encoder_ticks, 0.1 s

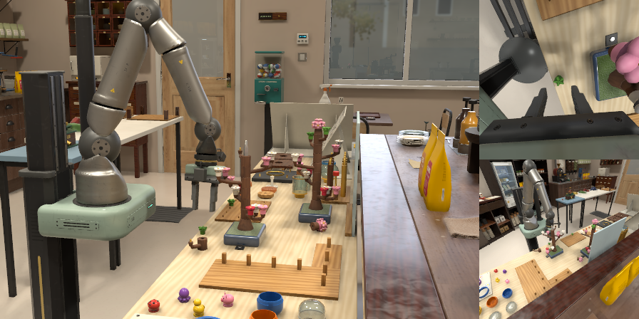R joints -29 15 -12 143 -10 27 127, 326 61 81, -2 -14 -99, 98 -18 0, 44. Torso joints 491. Camera 740 -1423 526, -20 96 -19, 98 20 0
1718,2218,1910,3673,1936,2351,3488,44,491

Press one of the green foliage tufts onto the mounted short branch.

1736,2249,1907,3683,1956,2307,3488,44,491
